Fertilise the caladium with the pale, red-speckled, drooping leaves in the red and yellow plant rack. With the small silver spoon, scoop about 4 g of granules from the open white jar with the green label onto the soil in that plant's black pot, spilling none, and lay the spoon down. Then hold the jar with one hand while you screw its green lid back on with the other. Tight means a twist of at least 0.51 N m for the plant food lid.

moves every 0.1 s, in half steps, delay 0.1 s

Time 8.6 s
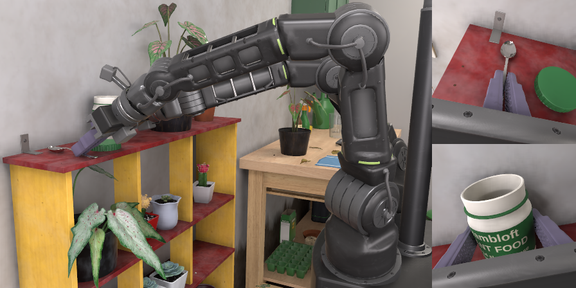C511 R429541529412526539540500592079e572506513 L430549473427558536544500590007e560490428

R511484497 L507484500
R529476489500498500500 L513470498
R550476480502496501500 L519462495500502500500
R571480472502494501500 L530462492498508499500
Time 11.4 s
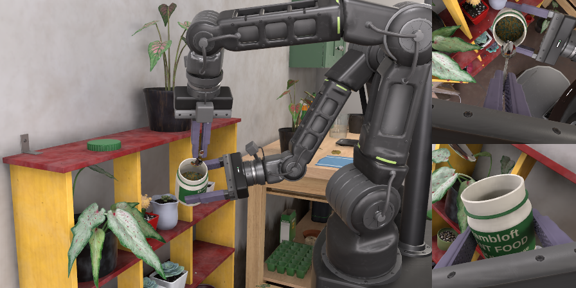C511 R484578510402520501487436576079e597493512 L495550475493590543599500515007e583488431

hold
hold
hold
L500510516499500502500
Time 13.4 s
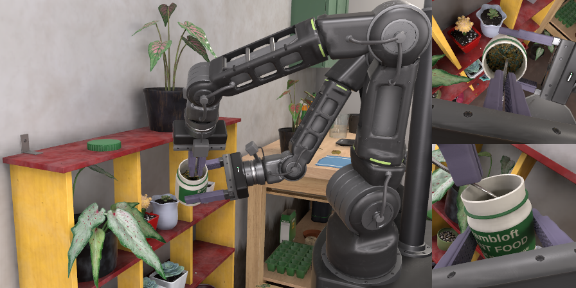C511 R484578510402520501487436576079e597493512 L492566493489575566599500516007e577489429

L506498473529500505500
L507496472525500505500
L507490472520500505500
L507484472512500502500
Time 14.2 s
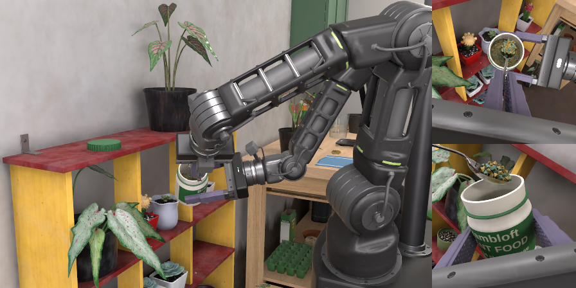C511 R484578510402520501487436576078e597493512 L494561481486557581599501516007e581489427

hold
hold
hold
hold
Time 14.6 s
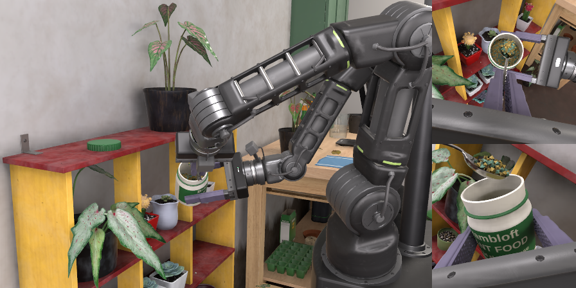C511 R484578510402520501487436576078e597493512 L494561481486557581599501516007e581489427

L499496497
L494494494500498500500
L485490489500494500500
L478488485500492500500
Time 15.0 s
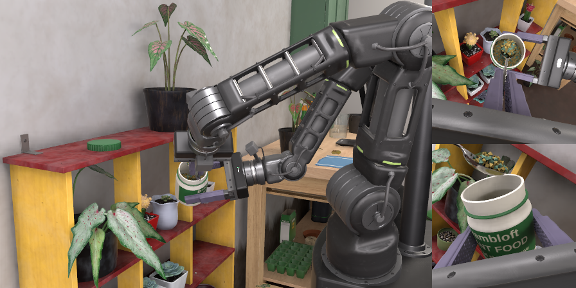C511 R484578510402520501487436576079e597493512 L491560479484557580598501518007e581489427

L472494484500486500500
L466504483500480500500
L461514487500474500500
L458522490500470500500
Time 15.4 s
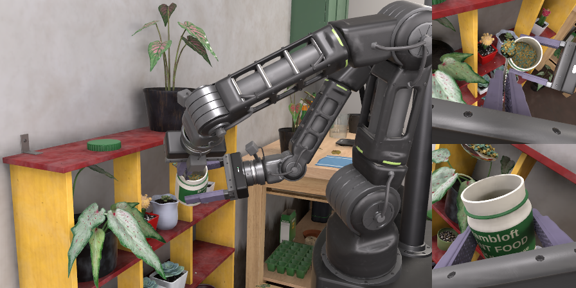C511 R484578510402520501487436576079e597493512 L484561475473557577595501532007e580489427

R503498502497500501500 L458526492500466500500
R503498502495500501500 L458528492499464502500
R502498501489500498500 L456528496499466502500
R502498501485500498500 L453526501500466500500
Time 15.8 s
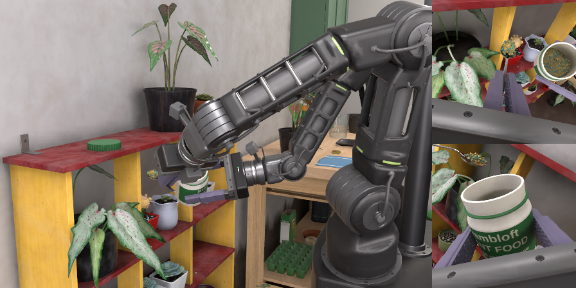C511 R484578510402521500487440579079e597493513 L474567474454557568583501555007e580489427

R502498501480498498500 L449522512500470500500
R502498501480498498500 L447518525499474502500
R503498499481500496500e493492540 L441514535499478502500
R503498499481500496500e491492548 L439508541500482500500
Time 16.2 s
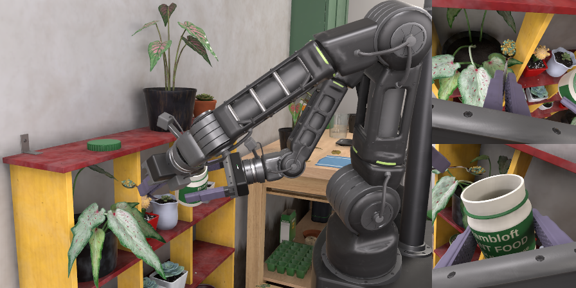C511 R484578509403523496486452586079e595491520 L461572478442557557571501571007e572489426

R502498501480500498500e492496546 L440506544500482500500
R503498502480500498500 L443506543501482498500
R503498502487500499500e495498532 L456506537505482496500
R503496499492500498500 L469504530508482493500
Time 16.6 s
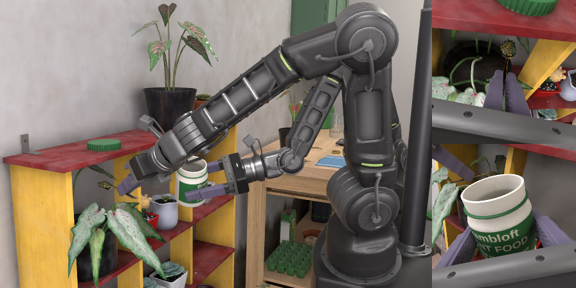C511 R484578510403524494485464592079e594491529 L448575486436558550560498580007e559491425

L485504522514480487500
L498502512518480485500
L504502509521480484500
R503498502499500502500 L505504507522478482500
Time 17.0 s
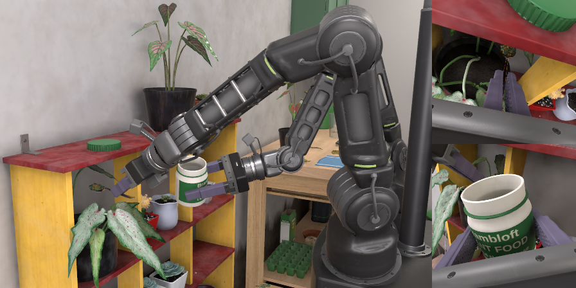C511 R484578509403525493485466593079e594491530 L446576490435559547546481587007e555492425

L505504507521480480500
L503504506521480480500
L504504505521480480500
L505502507522480482500
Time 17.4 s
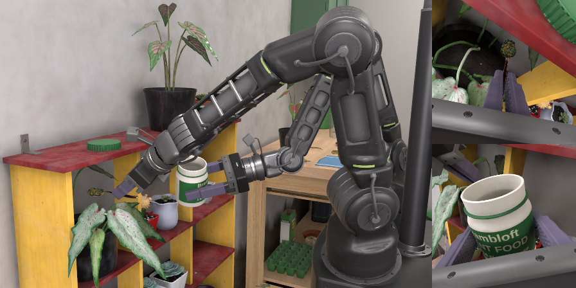C511 R484578510403524493485466593079e594491530 L446578491436561547528461588007e554492425

L504500509523480483500
L504500509523478483500
L503500506525478484500
L503500506525480484500
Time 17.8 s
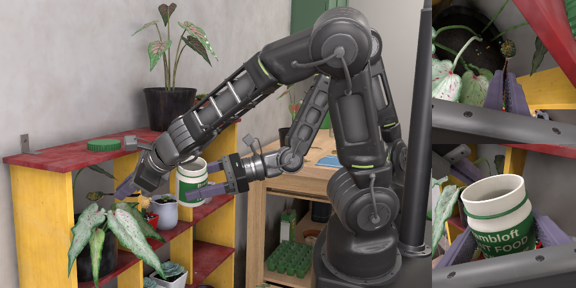C511 R484578510403524493485466593079e594491530 L447579493437561548507443582007e553493425

L503500506524480486500
L502498508524480486500
L501496505526480487500
L501496505526482487500
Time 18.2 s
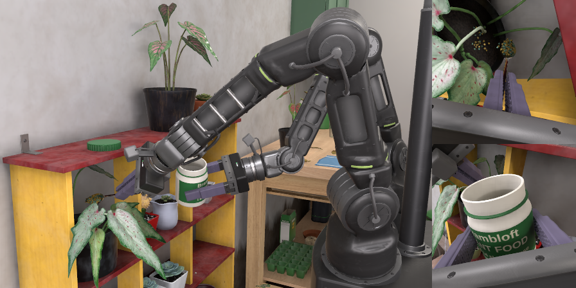C511 R484578510403524493485466593079e594491530 L446579494436559550488429569007e552493425

L501496505529482486500
L501494505529482486500
L500494504527482485500
L500494504527482485500
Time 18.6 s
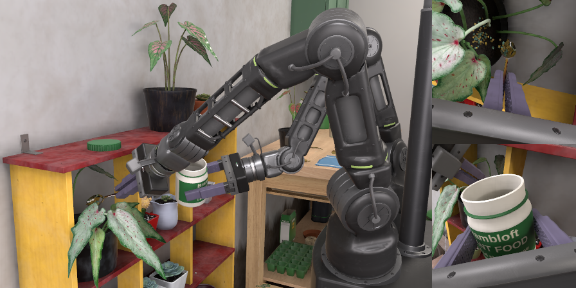C511 R484578510403524493485466593079e594491530 L446578495436555553471418550007e551493425

L499494502527482485500
L501492503526482487500
L501494503523484488500
L501494503520486489500
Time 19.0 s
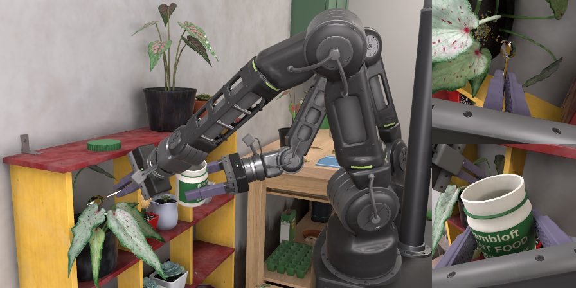C511 R484578510403524493485466593079e594491530 L445578496434552555457414528007e551493425

L500496500514490492500
L502496501509494496500
hold
hold
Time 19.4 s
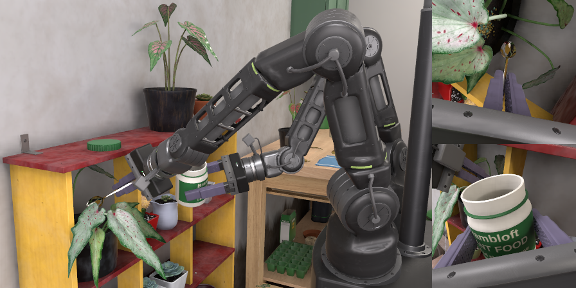C511 R484578510403524493485466593079e594491530 L445577496433550555452415519007e551493425

L508494498496502502500
L513490494492506507500
L520484489487512511500
L528480484480514514500
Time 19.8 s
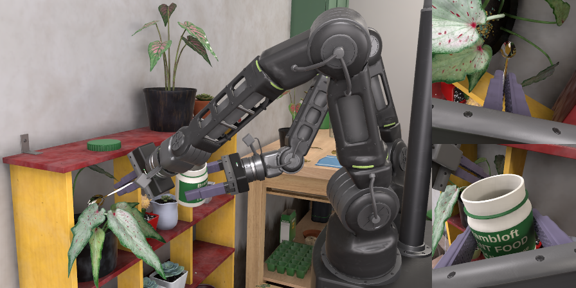C511 R484578510403524493485466593079e594491530 L447576494434550555457414526007e554492425

L532478481477516517500
L533478479476518518500
L537482473474520517500e554488510
L540482466475518516500
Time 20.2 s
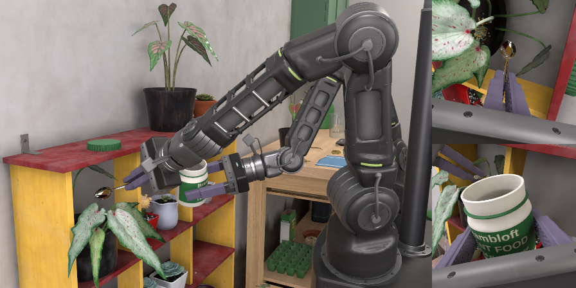C511 R484578510403524493485466593079e594491530 L454571489434552555473416547007e566490426

L544484459475518516500
L548484456475520516500
L549486454473520515500
L547486453473520515500
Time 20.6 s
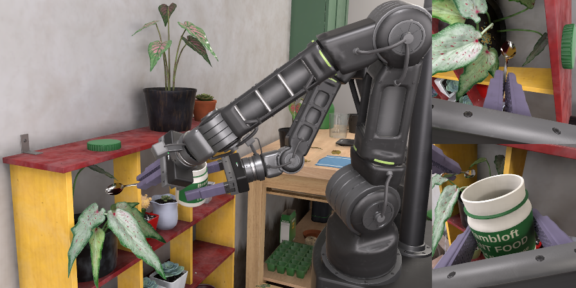C511 R484578509403524493485466593079e594491530 L464568479436555553491425566007e581489430

L542480455475520516500
L535472460475520516500
L521458468477520517500
L508446477477522517500
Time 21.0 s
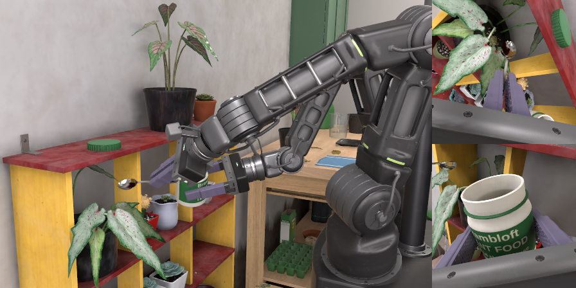C511 R484578510403524493485466593079e594491530 L472562470437557552510439579007e593490434

L499438481478522518500e517500519
L496434484477522519500
L489434487477522519500
L483438490480520519500
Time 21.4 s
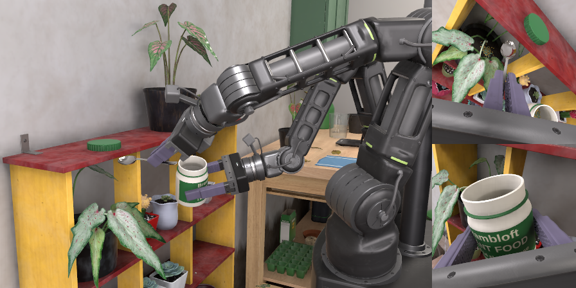C511 R484578510403524493485466593079e594491530 L470548466438558553531456584007e595490437

L461456496480520519500
L437474505480520519500
R500498500 L417490512480520519500
L407498518480520519500
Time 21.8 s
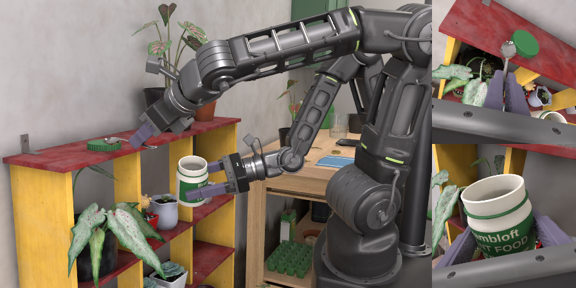C511 R484578509403524493485466593079e594491530 L457542467438558553549475583007e583488432

L401502519480520519500
L403502520482518520500
L412504521486516517500
L425508519488512514500
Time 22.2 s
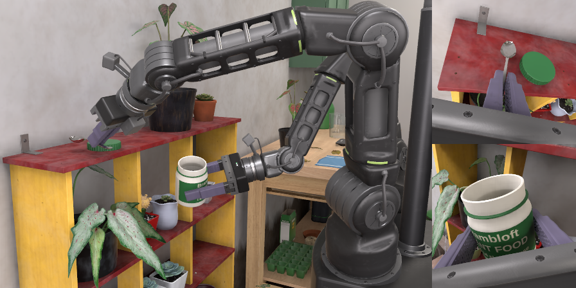C511 R484578509403524493485466593079e594491530 L436543471439558555563494577007e560491425

L450516515491508511500
L474520513496504507500
L490516510
L496510507500498500513
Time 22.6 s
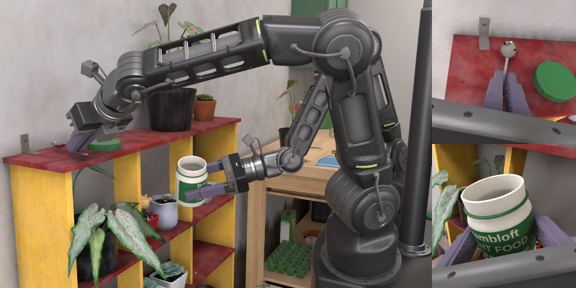C511 R484578509403524493485466593079e594491530 L427547473439557555567500575007e552493424

L501506503
hold
hold
hold
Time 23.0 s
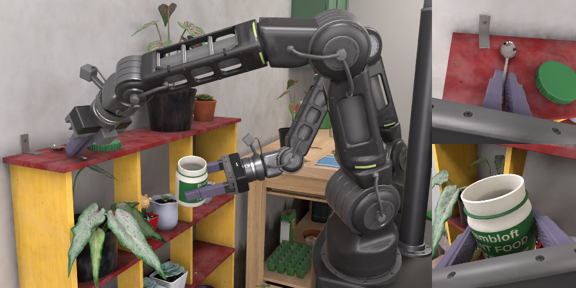C511 R484578509403524493485466593079e594491530 L427549473439558554566500575017e551493424

hold
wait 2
L503490502
L505480503500502500540
L507470508498502499540
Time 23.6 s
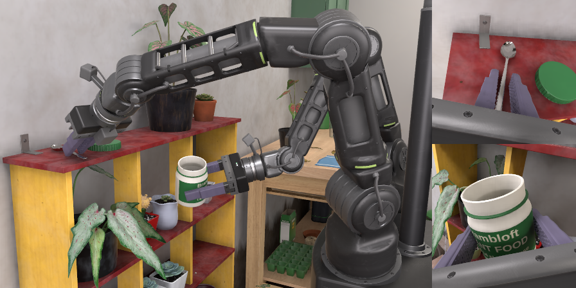C511 R484578509403524493485466593079e594491530 L427547473439558554566500575020e551493424

L511466520493504496540
L520468537487508490540
L527476550484512484540
L529486558482512483540
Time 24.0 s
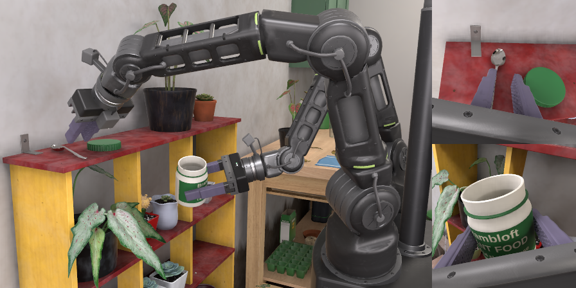C511 R484578509403524493485466593079e594491530 L430541479445564553570501572035e549494425

L531498559480512482540
L530510556482512483540
L525518549483512486540
L519516536487508490532
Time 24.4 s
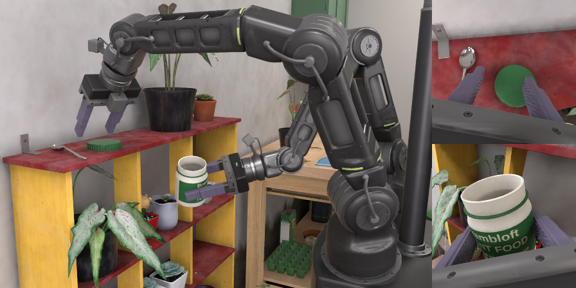C511 R484578509403524493485466593079e594491530 L435542491459578548576500565071e540497428

L515510522492504493500
L510502510
L504498505500502500500
L503498502
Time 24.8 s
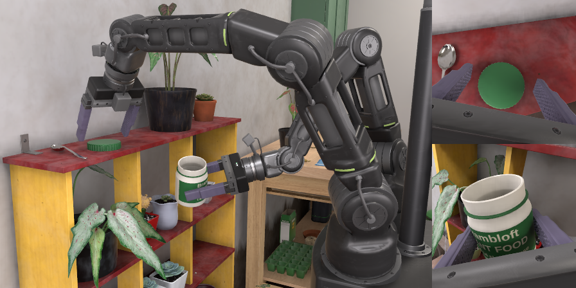C511 R484578509403524493485466593079e594491530 L437544495464582545578500563098e538497429

hold
L504500500500500500492
L504508500
L503516499
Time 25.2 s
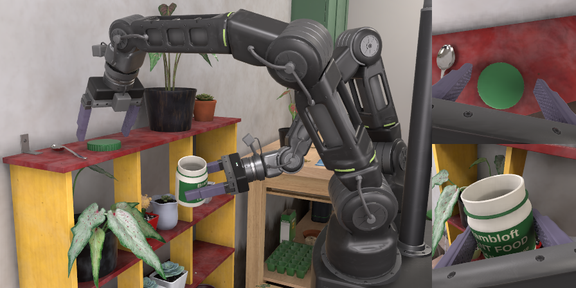C511 R484578509403524493485466593079e594491530 L438545496464582545578500562098e538497429

L502518501
L503518499
L503510499500500500496
hold
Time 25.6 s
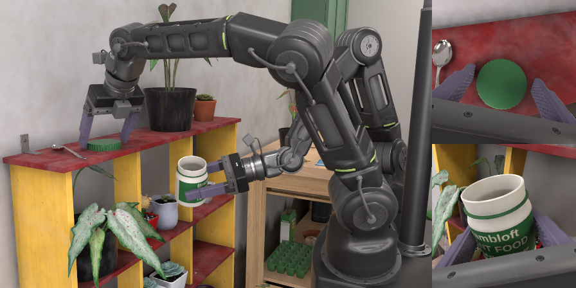C511 R484578509403524493485466593079e594491530 L437549495464582545578500562088e538497429

hold
L503498502500500500492
hold
L504498500500500500492
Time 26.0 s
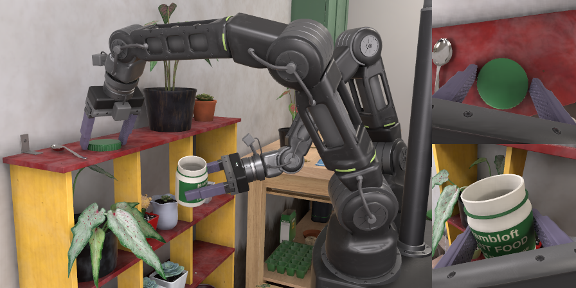C511 R484578509403524493485466593079e594491530 L437549495465582545578500562080e538497429

hold
L503498499499500502492
L502498501
L503498502500500500492
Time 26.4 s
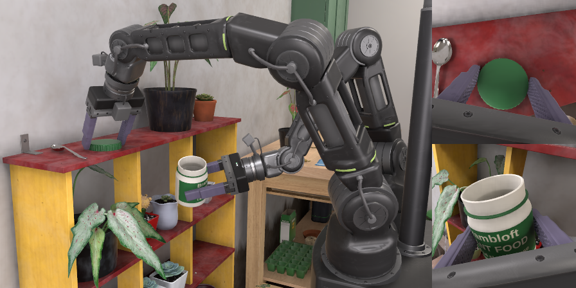C511 R484578509403524493485466593079e594491530 L437549495464582545578500562076e538497429

hold
hold
L504490500
L508482502
L525474505503506502500
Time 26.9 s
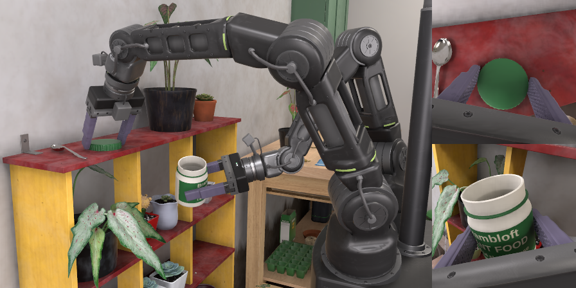C511 R484578509403524493485466593079e594491530 L438548495464582545578500562075e539497429

L548472509509512505500
L575478513513520505500
L597486516515526506500
L603494518518528508500
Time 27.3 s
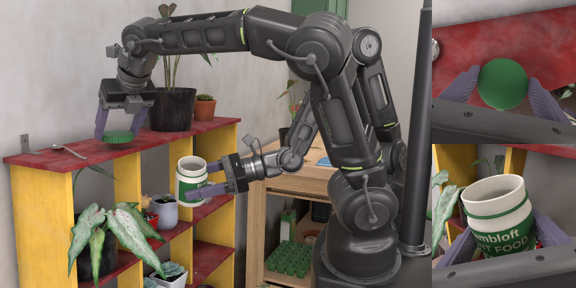C511 R484578509403524493485466593079e594491530 L450543498467577555585499553075e553492426

L606498517519530506500
L605506514518530505500e578486505
L604518511517530507500
L598528510517528507500
